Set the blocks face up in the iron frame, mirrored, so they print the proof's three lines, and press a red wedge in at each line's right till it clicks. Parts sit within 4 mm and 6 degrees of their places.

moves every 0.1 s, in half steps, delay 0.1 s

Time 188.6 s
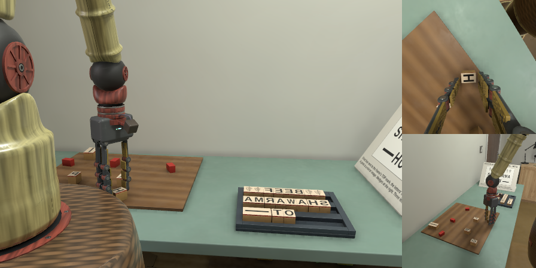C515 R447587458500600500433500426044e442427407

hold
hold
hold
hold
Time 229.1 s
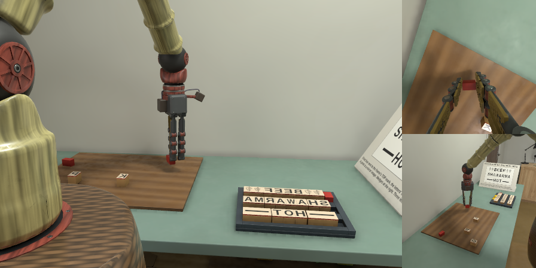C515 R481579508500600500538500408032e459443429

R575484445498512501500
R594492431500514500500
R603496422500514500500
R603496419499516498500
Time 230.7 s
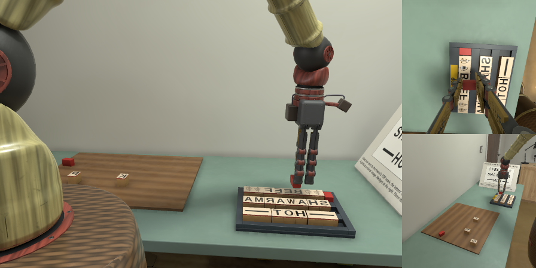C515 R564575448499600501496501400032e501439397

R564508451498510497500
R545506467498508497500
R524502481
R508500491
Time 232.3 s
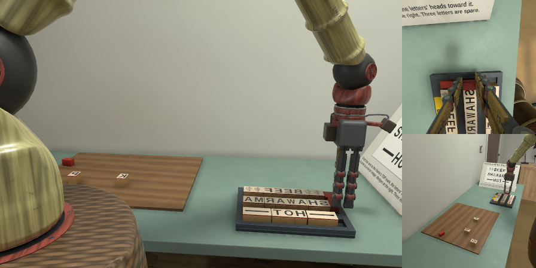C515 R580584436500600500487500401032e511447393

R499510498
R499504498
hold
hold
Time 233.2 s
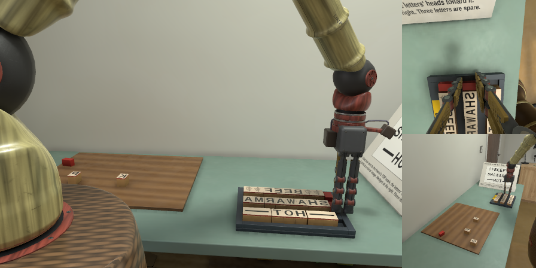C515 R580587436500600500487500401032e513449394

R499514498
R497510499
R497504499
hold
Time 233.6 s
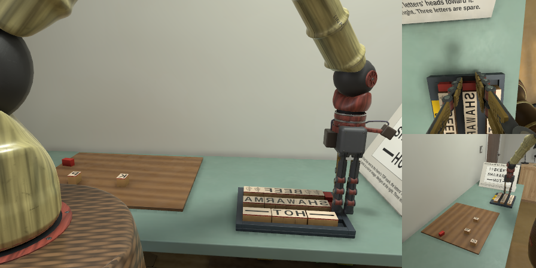C515 R580587436500600500487500401032e513450394

hold
R499500498
R499496498
R499494498
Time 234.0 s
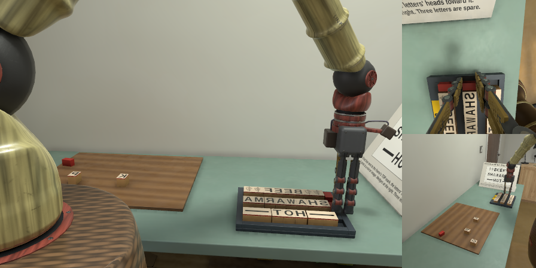C515 R580587436500600500487500401032e513449394

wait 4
R499496498
R499498498
hold
R499500498500500500512
hold
hold
hold
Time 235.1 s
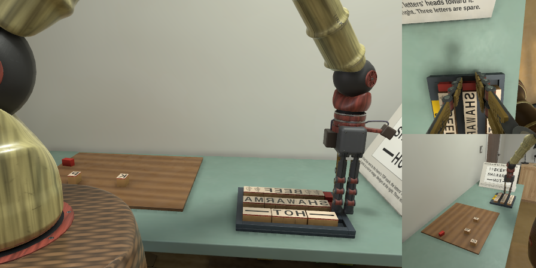C515 R580587436500600500487500401032e512449394

hold
hold
hold
R496494498
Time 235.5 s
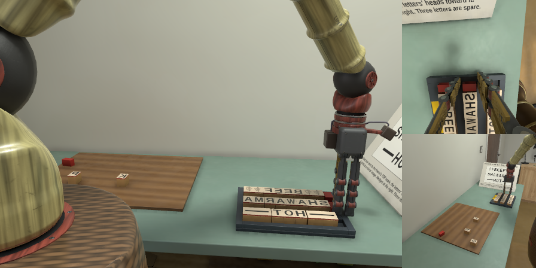C515 R580588436500600500487500401042e513450394

hold
hold
hold
R499486498
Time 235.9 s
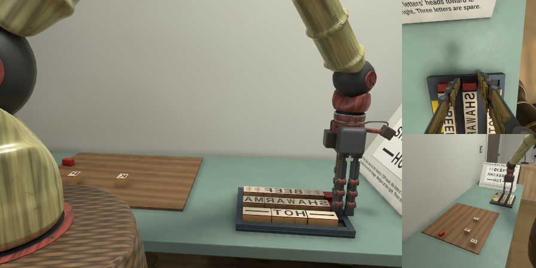C515 R580587436500600500487500401044e512449394

R496472498
R488452503500498500500
R473442509500496500500
R443448526500488500500
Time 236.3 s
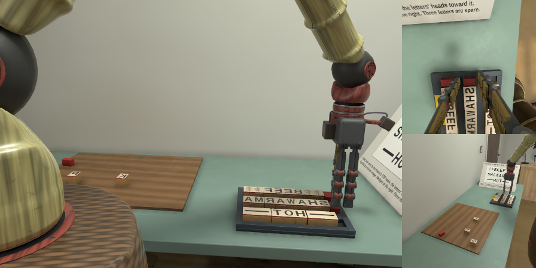C515 R578581436500600500488500401044e510446393

R412466539500482500500
R390484550500476500500
R381494553500474500500
R379496554499474503500
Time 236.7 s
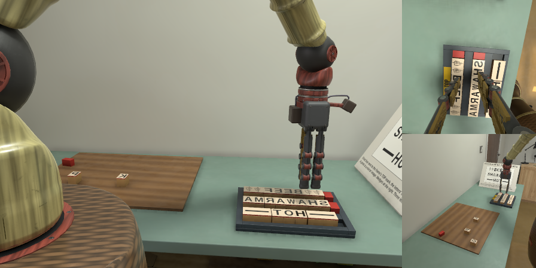C515 R559575446501600500503500400044e499437395

R381496553499474503500
R381496553501474502500
R379496554501476502500
R379496554501476502500
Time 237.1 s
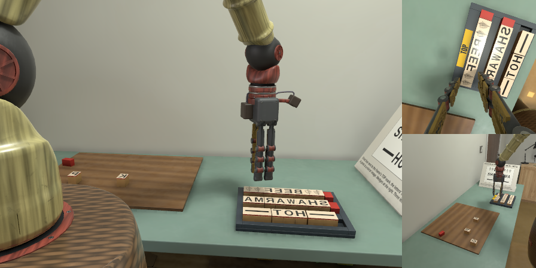C515 R533575458501600499522499402044e486432401

R379498554501474502500
R380496556501474502500
R379496554501474502500
R379496554502474503500
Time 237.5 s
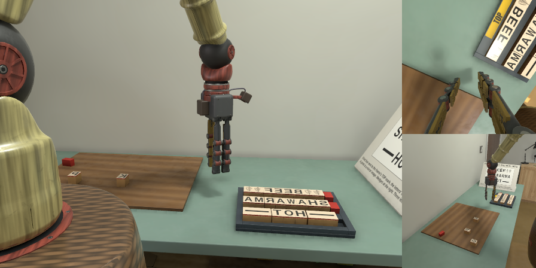C515 R508575470501600499539499408044e473430407

R379498554502474503500
R380498556501474502500
R380496556501474502500
R380496556501474502500
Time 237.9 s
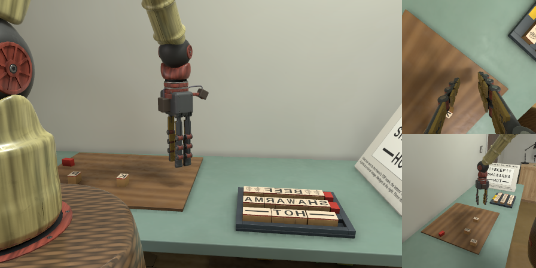C515 R482575483501600499556499417044e460430413

R380498556501474502500
R378498557501474502500
R378496557502474503500
R380496556501474502500
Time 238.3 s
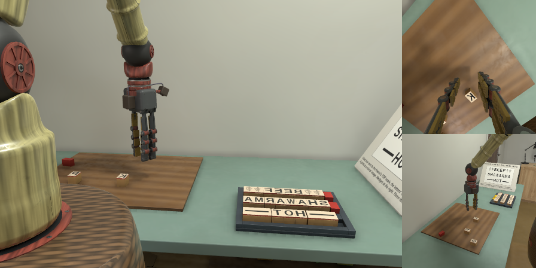C515 R456575495501600499571499430044e447432420

R380496556501474502500
R378498557501474502500
R381498558502474503500
R383500557502474503500
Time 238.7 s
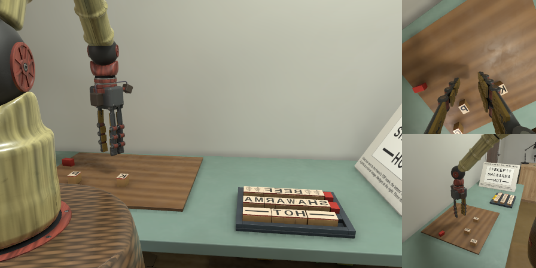C515 R433575506501600499582499443044e434437426

R384502556501476502500
R391508552501478502500
R404510546501480502500
R429508532502484503500
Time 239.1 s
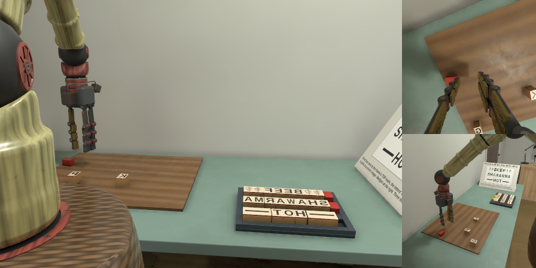C515 R405577519501600499592499460044e422446434

R451506524502488503500
R475502512
R491500505501498502500
R498498501
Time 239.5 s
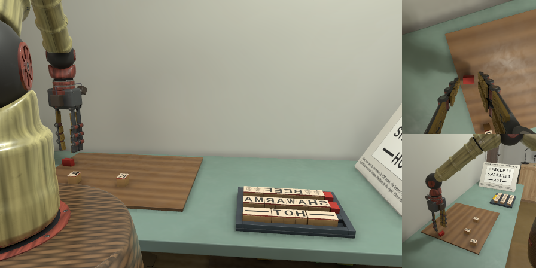C515 R396579524500600499594499467044e416452437

hold
hold
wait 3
R505496497
R508496498
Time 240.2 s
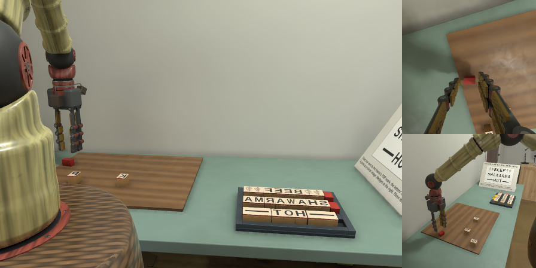C515 R395579524500600500594500467044e416453438

hold
hold
R501496497
R501498497
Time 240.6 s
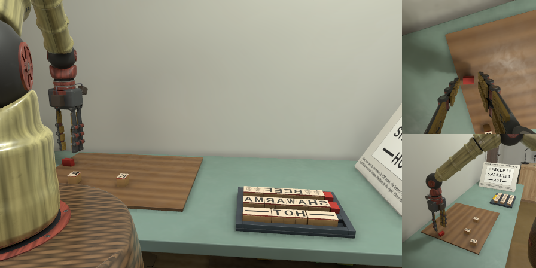C515 R396579524500600500594500467044e416452437

R502508499
R502520499500502500500
R503528498
R502528499
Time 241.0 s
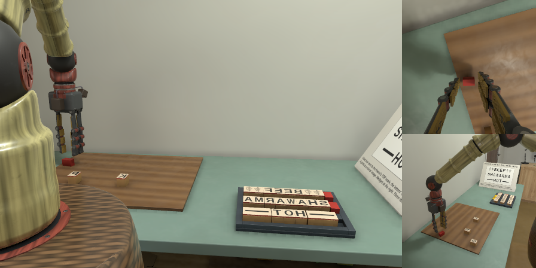C515 R396582524500600499594500466044e416454438

R502520499
R502510496
R502502496
hold
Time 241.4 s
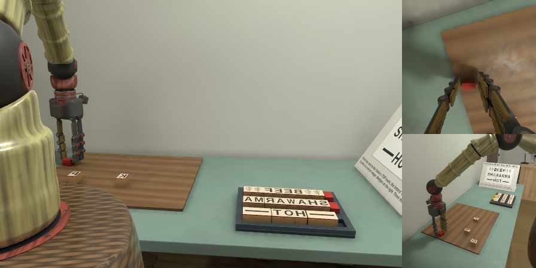C515 R396587524500600499594500466044e415457440

R502496499
R502496499500500500480
hold
hold
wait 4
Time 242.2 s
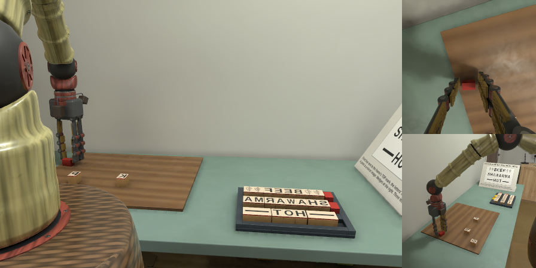C515 R396587524500600499594500466044e415457440

hold
hold
hold
hold
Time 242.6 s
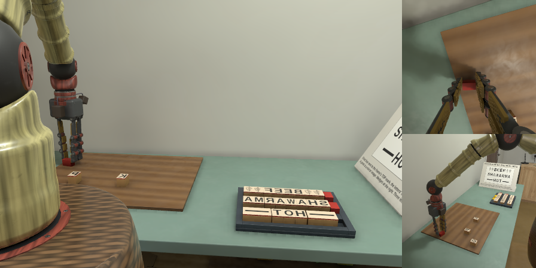C515 R396587524500600499594500466033e415457440

R502496499501500502491
hold
hold
hold
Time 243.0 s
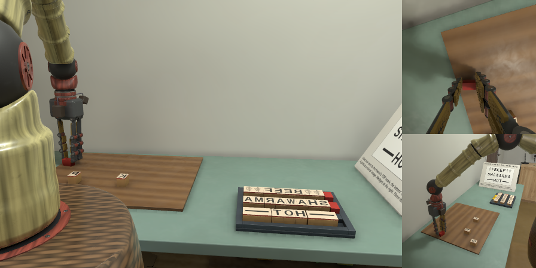C515 R396587524500600500594500466032e415457440

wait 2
R502486496
R502472496
R503452498
R509444495499502498500
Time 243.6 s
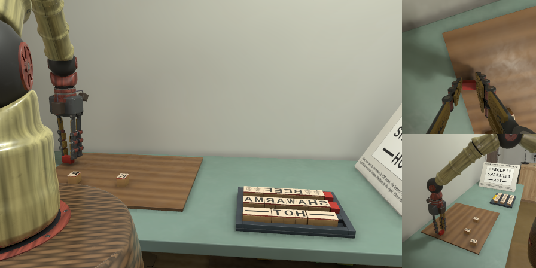C515 R396583524499600500594500466032e416455439

R529450483499506498500
R555468468500512500500
R586482453500518500500
R607490441498522501500
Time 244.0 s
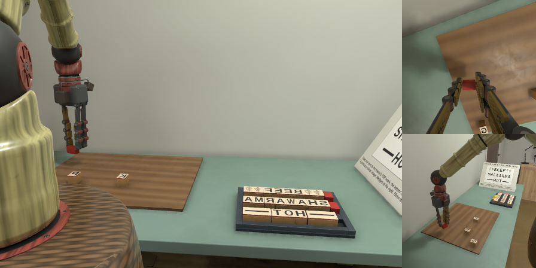C515 R404575519500600500592500460032e419447434

R615496436498524501500
R616498433499524498500
R614496434499524498500
R614496434499524498500
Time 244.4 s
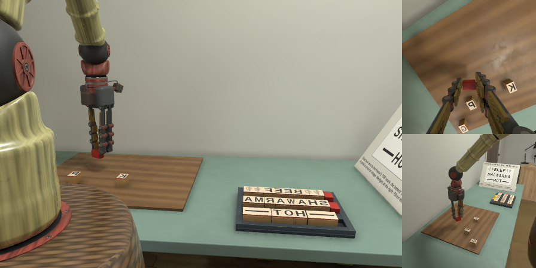C515 R428575506499600500583501445032e431438427

R617496435499524498500
R617498435499524498500
R617496435499524498500
R614496434497524499500
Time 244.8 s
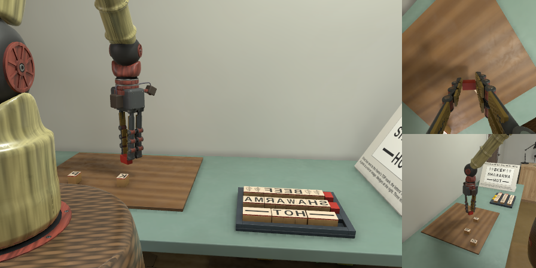C515 R450575493499600501574501432032e444431419

R614496434497524499500
R614498434498524497500
R615498436498524497500
R615496436499524498500
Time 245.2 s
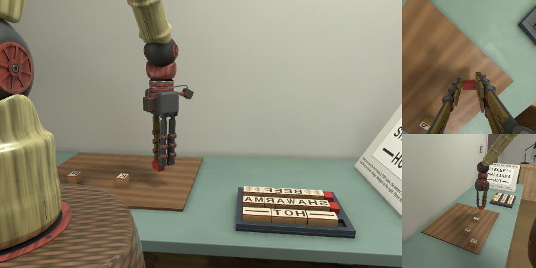C515 R475575479499600500560501420032e456428411

R614498434499526498500
R614496434499526498500
R612496435498524497500
R612496435498524497500
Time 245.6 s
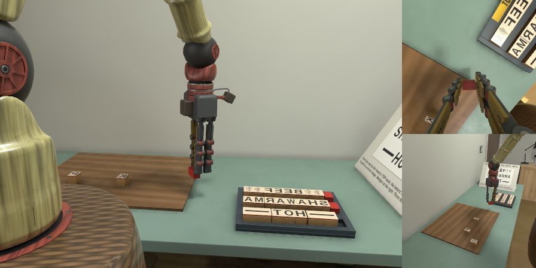C515 R503575464498600501542501409032e468427404

R614498434499524498500
R615498436499524498500
R615496436498524497500
R615496436498524497500
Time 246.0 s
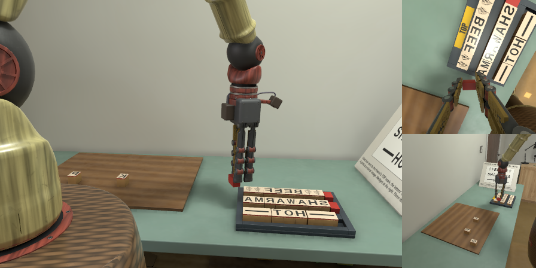C515 R524575451498600501528501404032e480428397

R614498434499524498500
R615498436499524498500
R615500436499524498500
R613502437498524497500
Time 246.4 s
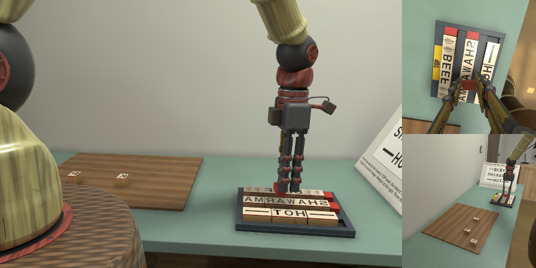C515 R552575436499600500508501400032e492431391

R605506442498522497500
R593508449499520498500
R571508459499516498500
R550508471499510498500
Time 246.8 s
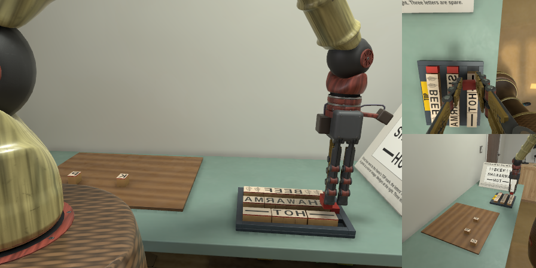C515 R573577423498600500491500400032e504437386

R528504484499506498500
R512500493
hold
R499496498501500497500
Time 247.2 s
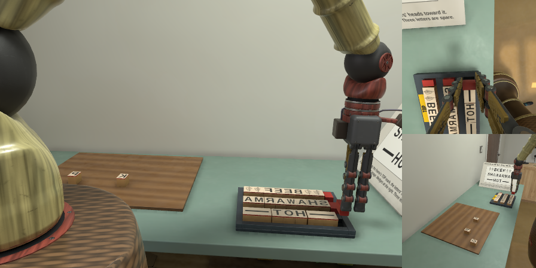C515 R579578420499600500488500401032e509440384

hold
hold
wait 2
R497496499
R495496499
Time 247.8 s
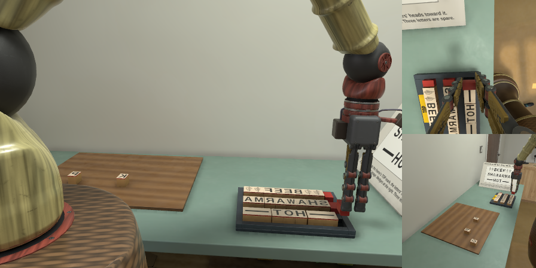C515 R579578421500600500488500401032e509440384

hold
hold
hold
R497506499
R495516499
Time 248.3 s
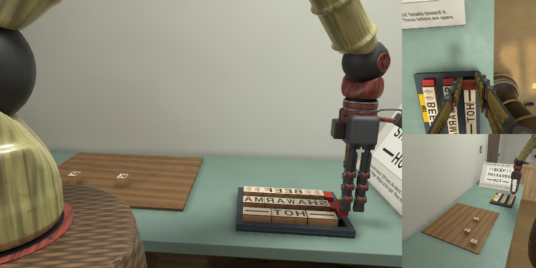C515 R578578421500600500488500401032e508440384

R495520499
R496516498
R495524499
R495530499
